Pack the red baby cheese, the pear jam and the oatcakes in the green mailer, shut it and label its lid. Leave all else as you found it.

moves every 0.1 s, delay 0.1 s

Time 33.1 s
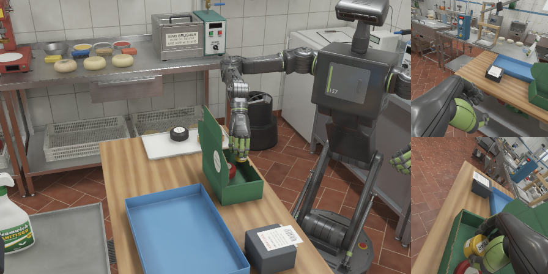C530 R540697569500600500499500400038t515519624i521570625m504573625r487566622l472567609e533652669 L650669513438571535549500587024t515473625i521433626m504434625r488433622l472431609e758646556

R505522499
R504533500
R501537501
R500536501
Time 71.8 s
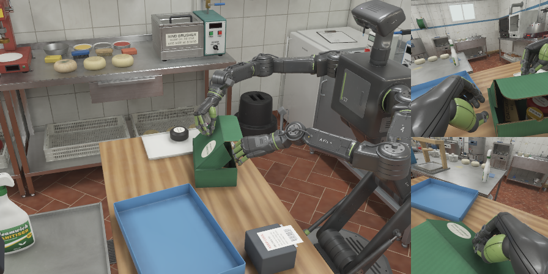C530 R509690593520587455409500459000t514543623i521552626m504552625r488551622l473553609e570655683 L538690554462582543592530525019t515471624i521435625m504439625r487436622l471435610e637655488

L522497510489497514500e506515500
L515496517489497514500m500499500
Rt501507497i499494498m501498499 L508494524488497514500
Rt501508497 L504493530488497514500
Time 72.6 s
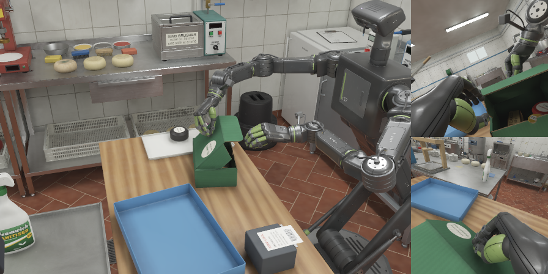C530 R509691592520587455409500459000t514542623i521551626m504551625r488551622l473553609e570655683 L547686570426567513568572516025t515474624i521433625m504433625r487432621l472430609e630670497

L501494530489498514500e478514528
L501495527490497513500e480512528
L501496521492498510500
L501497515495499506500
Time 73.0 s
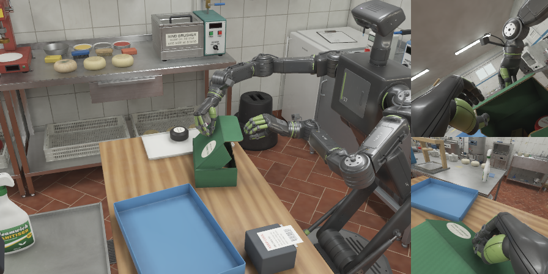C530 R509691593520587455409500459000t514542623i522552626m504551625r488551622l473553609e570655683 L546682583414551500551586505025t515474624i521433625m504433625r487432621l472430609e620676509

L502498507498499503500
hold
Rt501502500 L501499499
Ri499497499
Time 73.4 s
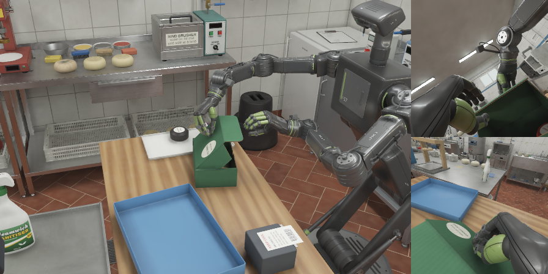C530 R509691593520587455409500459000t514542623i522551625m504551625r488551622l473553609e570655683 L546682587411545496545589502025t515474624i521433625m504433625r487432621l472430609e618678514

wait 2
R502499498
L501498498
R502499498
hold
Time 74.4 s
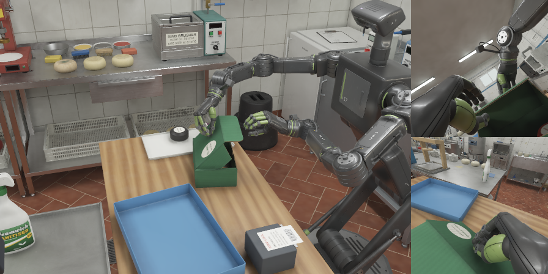C530 R509690592520587455409500459000t514542623i522552626m504551625r488551622l473553609e570655683 L546681587411545496545589502025t515474624i521433625m504433625r487432621l472430609e618678513

R503499498 L480503499
R503499498t501503499 L479507498e495498506
R504499498t501506498i499495498m500499499 L484511498e496499505
Rt502509497i499493498m500498499 L493515499500500499500
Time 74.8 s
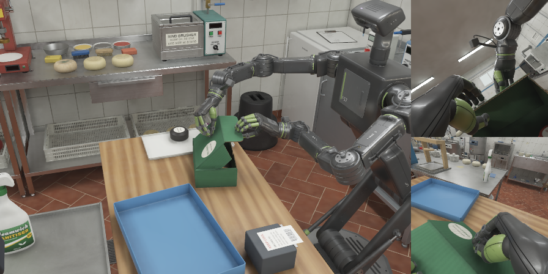C530 R510690592521587455409500458000t514543623i522552626m504551625r488551622l473553609e570655683 L537684586411545496545589502025t515474624i521433625m504433625r487432621l472430609e616677515

R503500499t501500500i500497499m501500500 L500517500500500498500
R503500500t501500500 L500518499500500497500
R503500500i500498499 L497518499500500496500
R503501500 L495517499500500496500
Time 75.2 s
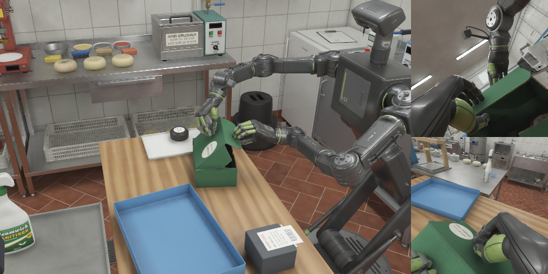C530 R511691591521587455409500458000t514542623i522551626m505551625r488551622l473553609e570655683 L536692586413548496548588502026t515474624i521433625m504432625r487432621l472430609e617680516

R503501500 L495516499500500497500e498502504
R504501500 L495514499500500496500e498500503
R505502500500499500500 L495511499500500495500e498500503
R505503500 L496509499e499501503
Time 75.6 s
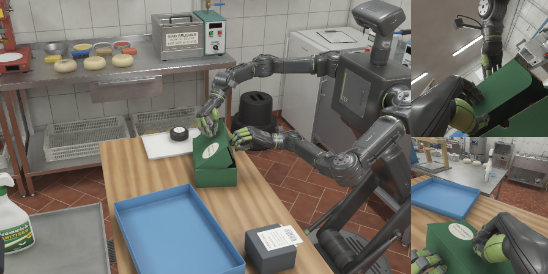C530 R512692591521587455409500458000t514542623i522552626m505551625r488551622l473553609e571656684 L533699586415553496553585502026t515474624i521432625m504433625r487432621l472430609e617681517

R505503500 L497507499500499498500
hold
Ri499497499
Rm499500500 Li500499501
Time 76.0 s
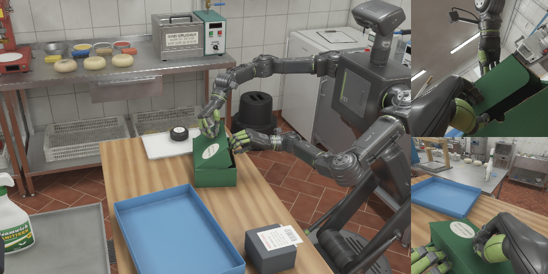C530 R513693592521587455409500458000t514543623i522552626m505552625r488551622l473553609e571656685 L532702586417556496555583502025t515474624i521434625m504433625r487432621l472430609e617682518

Li500498501
R502500500 L500500500
R505503500 L501503500500500499500
R508506500 L503506500500500498500
R508507500 L503507500
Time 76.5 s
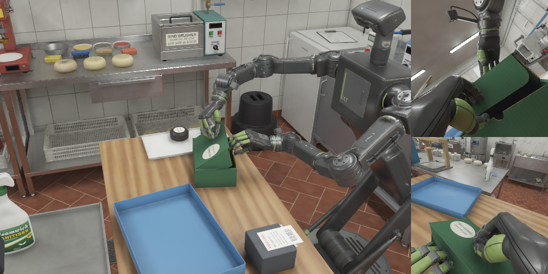C530 R514694592521587455409500458000t514543623i522552626m504552625r488551622l473553609e571657685 L533703586418557496556583502025t515474624i521434625m504433625r487432621l472430609e617682518

R507508500t501504499i499495498m500499499r500499499 L503508500i500497500
R507509500 L504508500
R507509499t502506498i499495498m500498499 L507505499i501497501
R507509499t502507497i500494498r500498499 L513496499i501497501m500498501
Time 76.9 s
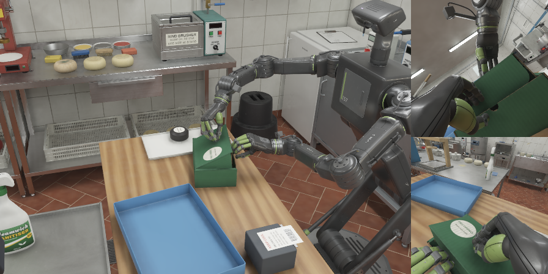C530 R516696592521587455409499458000t514543623i521551625m504551625r487553622l473553609e572658687 L535707586418557496557582503024t515474624i521434625m504435624r487432621l472430609e618684519

R507509500t502509497i499493497 L519487494t500501500i501495501m500496501r500499500l500499500e505494488
R508509500t502510497i499492497m501498499 L522481479501499500500m500498500e510488477
R508509500t502510497 L521480465501497499500i499500500e517487469
R508513499t503511496i499491497m501497499r501498499 L517481458500496499500e521485466
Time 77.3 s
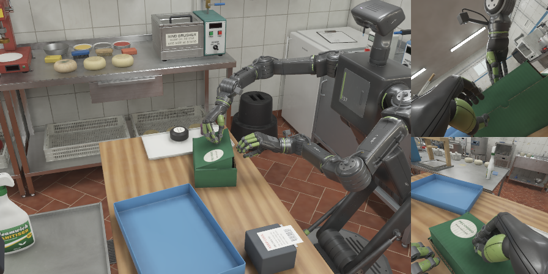C530 R518699592521587455410499457000t514544623i521551626m504551625r487553621l473553609e572659688 L542702580418558495558582504029t515474624i522429626m504431625r487431621l472430609e621682513

R506510500t502505498i499494498m500499499 L515483454500496499500i499502499e524483466
R505510500t501500500i500497499m499500500r500501501 L514487453500497499500e529483467
R505511500r500501501 L515490453500497499500e532483469
R505510499m500499500 L516494453500496499500e534484472
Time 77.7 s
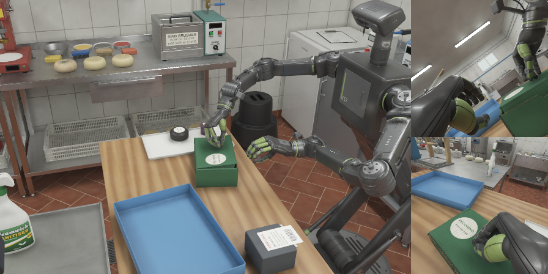C530 R520704592521587455409500458000t514543623i521551626m504552625r488553621l473553609e573661689 L548696559420559491559581507028t515474624i521432625m504431625r487431621l472430609e632676498

R505510499t501501499i500498499 L516499452500496499500e537485474
R504508500 L516501452500497499500e539485477
R503507500 L517502453500497499500e540485480
R503507500 L517502453500497499500e539484484
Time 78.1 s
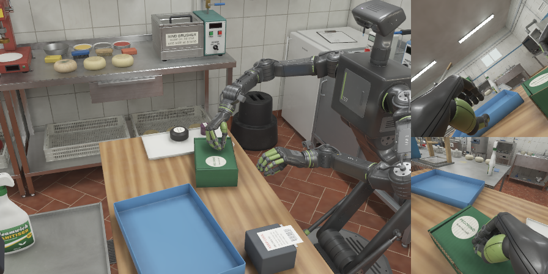C530 R521706592521587455409499458000t514542623i522551625m504551625r488552621l473553609e574662689 L555696538422561487560580510028t515474624i521432625m504431625r487431621l472430609e649668486

R503508500 L516503453501497499500e539484487
Rr500502501 L516503453500497499500e537484490
L516503452500497499500
Rr499503501 L516503453500497499500
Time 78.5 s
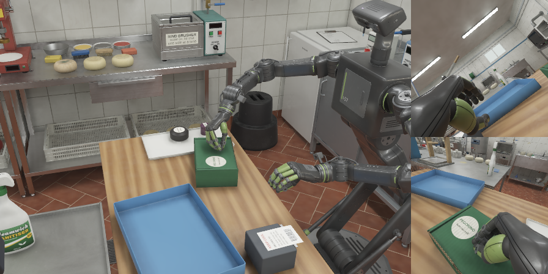C530 R520707592520587455409499458000t514542623i522551625m504551625r488552620l473553609e574663689 L562698516423562483560579513028t515474624i521432625m504431625r487431621l472430609e666661480

L516502454500497499500
Rt501502500r499503502 L516502454500497499500
Rr500504502 L516502454500497499500
L516503456500497499500
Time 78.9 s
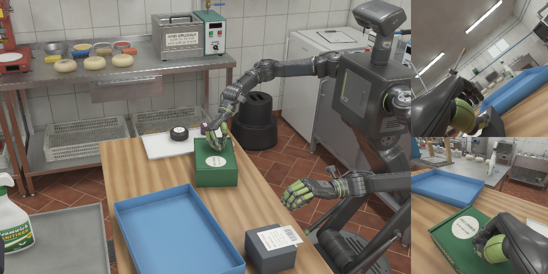C530 R521707592520587455409499458000t514542623i522551625m504551625r488552619l473553609e573663689 L569699495425563481561578516028t515474624i521432625m504431625r487431621l472430609e681655478

Ri499497499 L513502462500497499500
Rr499504502 L510501473
Rr499504502 L506500484500498500500
Rr499505502 L503499493
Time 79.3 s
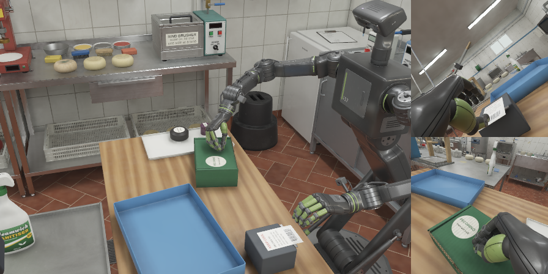C530 R521707592520587455409499458000t514542623i521551626m504551625r488553619l473553609e574663689 L574701480426564478561577518028t515474624i521432625m504431625r487431621l472430609e689651479

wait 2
Rr499505503
Rr499506503
L500499502
L499499504
hold
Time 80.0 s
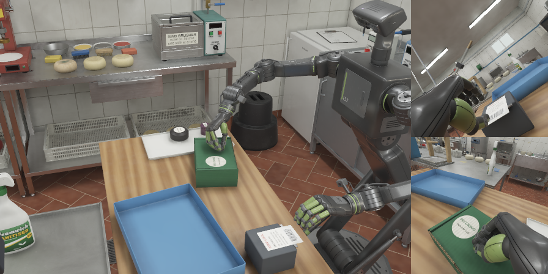C530 R521707592520587455409499458000t514542623i521551626m504551625r488554618l473553609e573663689 L574701479426564477561577519028t515474624i521432625m504431625r487431621l472430609e689651479

hold
R502504501 L500500501
R502494501 L501508502
R501483502499500500500e499490503 L501517503500499500500
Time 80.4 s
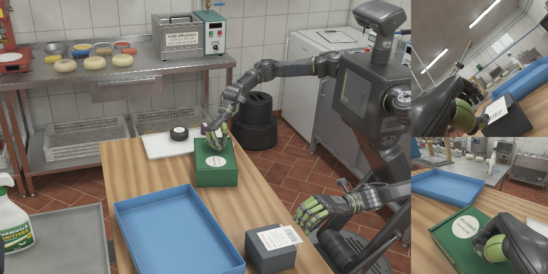C530 R521707592521587455409500458000t514542623i521551626m504551625r488554619l473553609e573663689 L574701480426564477561577519028t515474624i521432625m504431625r487431621l472430609e689651479

R495475506499497505500r500502501 L497518501
R490476512501494509500i500498499 L493514499
R487484517502492512500 L491509498
R485493519501490514500 L491503498t500497500i500504500m500504500r500504500l500505500
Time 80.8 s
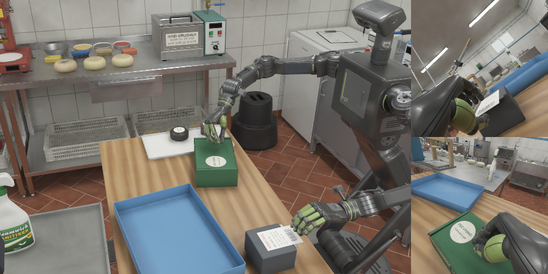C530 R518699594517589457412494454000t514542623i521551625m504551625r487559621l473553609e573659691 L572709479427564477561577520028t515474624i521432625m504431625r487431621l472429609e684655479

R484498520501490514500 L494499499
R484498520502490515500 L499497501t500497500i500504500m500505500r500504500l500505500
R485497519502490515500 L502496502t500497500i500504500m500505500r500504500l500506500
R485498519502490515500 L503496501i500504500m500505500r500504500l500505500
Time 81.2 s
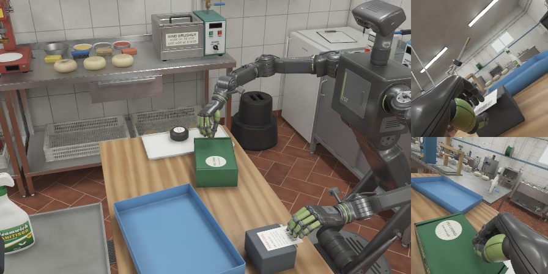C530 R511697602504592461423478440000t514542623i521552625m504551625r487559621l473553609e575660695 L569710479427564477561577520021t515472624i521435625m504435625r487435621l472434609e682656479

R486498518501491514500 L502495501t499497500i500504500m500505500r500504500l501506500
R487498517501492513500 L502495501t499497500i500504500m500505500r500504500l501506500
R490499514501493510500 L502495502t500497500i500504500m500505500r500504500l500506500
R493499509501495507500 L502495502t500497500i500504500m500505500r500505500l500505500
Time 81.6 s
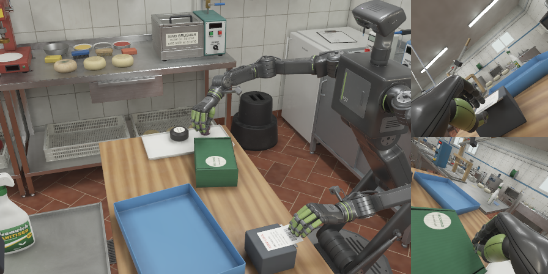C530 R504697610489592462438464430000t514542623i521552625m504551625r487559621l473553609e577663698 L570708479427564477561577520012t515468624i521440625m504441625r487440621l473441609e683655479

R497499504 Lt500496500i500504500m500505500r500505500l500504500
Li500505500m500505500r500505500
Lt500496500i500505500r500505500l500501500
Lt500496500i500505500
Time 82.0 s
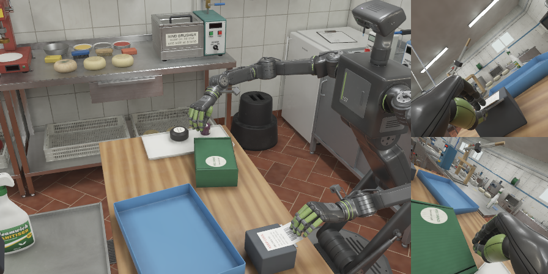C530 R501697612486592462443461427000t514542623i521552625m504551625r487559621l473553609e578664698 L571707479427564477561577520003t515464624i521445625m504448625r487445621l472447609e684655479

Lt500499500i500501500r500506500l500503500
Lt501493497i500503498m500503498l500504500
R501499502 L501499500t502486494i500506496m500505497
R500499502 L502499500t502481492i499508496m501506497r501503499
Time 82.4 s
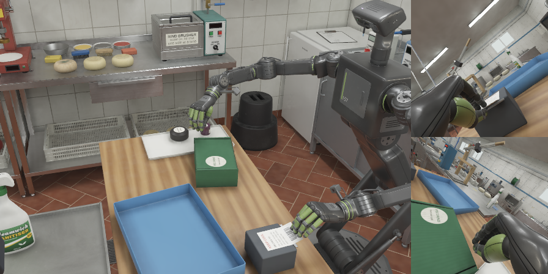C530 R501697612486592462443461427000t514542623i521552625m504551625r487559621l473553609e578664697 L571707479427564477561577520000t515463624i521449625m504449625r487451622l472450610e684655479

Ri500497499 L502499500t502482493r501504498
Lt501484494
hold
Lt501484494
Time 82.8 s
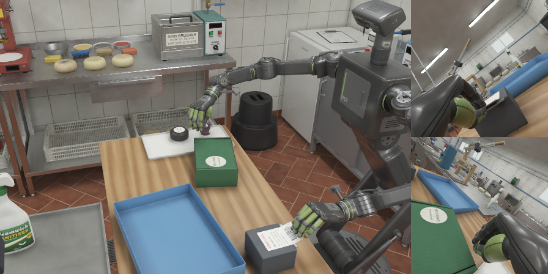C530 R501697612486592462443461427000t514542623i522551625m504551625r487559621l473553609e578664698 L571707479426564477561577519000t515461623i520449624m505449625r487452622l472451609e684655479

L500495500
L496486498
L493477497
L491473498
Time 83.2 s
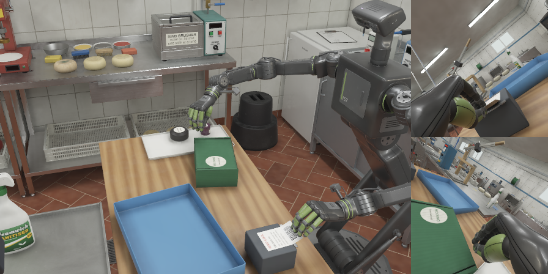C530 R501697612486592462443461427000t514542623i522551625m504551625r487559621l473553609e578664698 L570705478427564477561577519000t515460623i520449624m505450625r487453621l472451609e684654478

L491472499
L492471499
L495467500
L498460504
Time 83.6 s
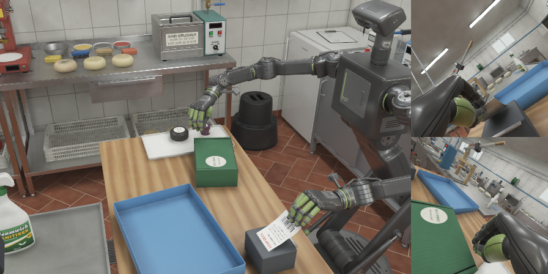C530 R501697612486592463443461427000t514542623i522551625m504551625r487559621l473553609e578664697 L566693477427564477561577520000t515460623i520449624m505450625r488455620l472451609e686652478

L495464516500501501500
L488479533500502501500e485500497
L482492545500503501500e473504497
Rt501503499i499497499 L480498548500503501500
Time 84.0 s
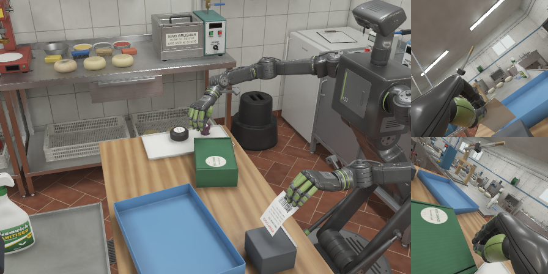C530 R501696612486592463443461427000t514542623i522551625m504551625r487559621l473553609e578664697 L563680484426564478561577519000t515460623i520449624m505450625r488455620l472451609e685650478

L480502548500502501500
L481501549500502501500
L482501549501503501500
R502498501t501502499 L481501548500503501500
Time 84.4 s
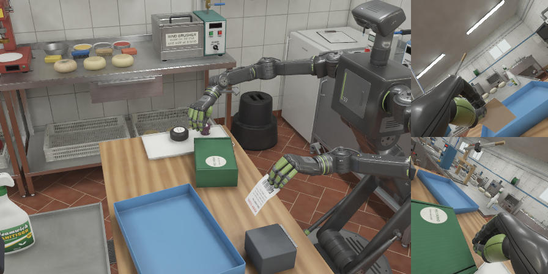C530 R501697612486592462443461427000t514543623i521552625m504551625r487559621l473553609e578664698 L554680505425563481561578517000t515460623i520449624m505450625r488455620l472451609e670654478

L481501548500503502500t500486495m500506497e456512511
L481502548501503502500e455509514
L480501548500503501500
Rt501502500 L480501548500503501500
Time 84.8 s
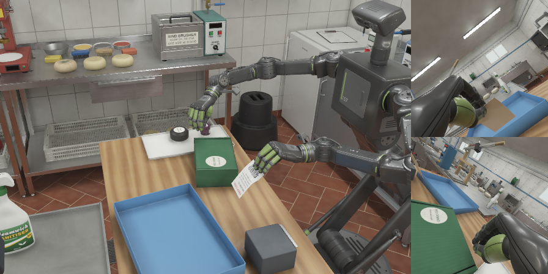C530 R501696612486592462443461427000t514542623i521551625m504551625r487559621l473553609e578664698 L545681527423561485560579515000t515459623i520449625m505450625r488455620l472451609e651659483

L481501548501503501500
L482502547500503501500e460510526
L482502547500503501500e461506528
L482501547500503501500e463508532
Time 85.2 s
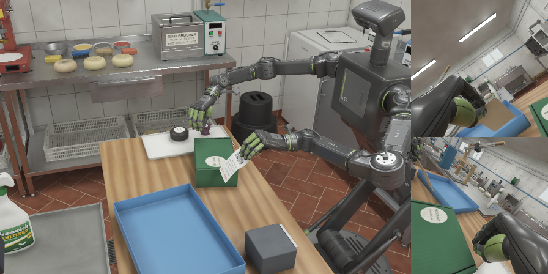C530 R501697612486592462443461427000t514542624i521551625m504551625r487559621l473553609e578664698 L536683548421561488559580512000t515459623i520449625m505450625r488455620l472451609e633664493

L481501547500503501500e466509534
L481501547501503501500e468508536
L482501547501503502500e471507538
Rt501502499 L482501547500503502500e474507539
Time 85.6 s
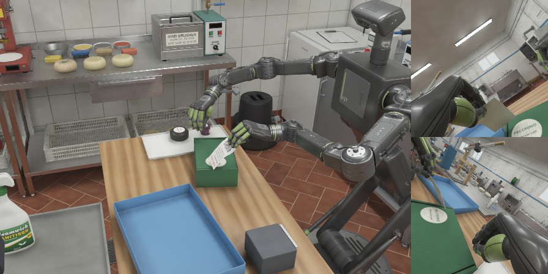C530 R501697613486592462443461427000t514542624i521551625m504551625r487559621l473553609e578664698 L527684569420560492559580510000t515459623i520449625m505450625r488455620l472451609e618667507

L482501546500503501500e477507540
L483501543501502501500e480504539
L486500536501502501500e485502533
L491500526500502501500e490501524
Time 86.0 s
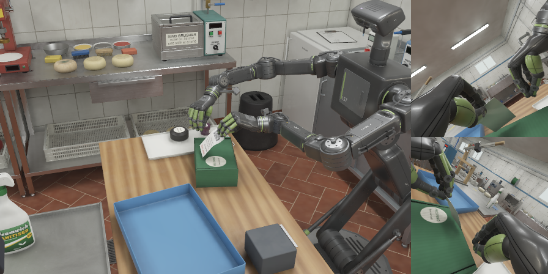C530 R501697613486592462443461427000t514542623i521551625m504551625r487559621l473553609e578664698 L519684590419558495558581508000t515459623i520449625m505450625r488455620l472451609e607670525

L496500514
L499499505
hold
hold
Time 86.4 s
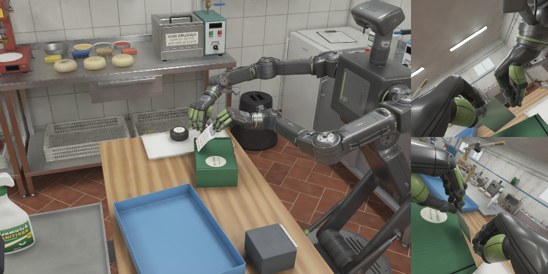C530 R501697613486592462443461427000t514542623i521551625m504551625r487559621l473553609e578664698 L516685598418558497557582507000t515459623i520449625m505450625r488455620l472451609e604670532

hold
hold
L502498499
L502498498
Ri500498500
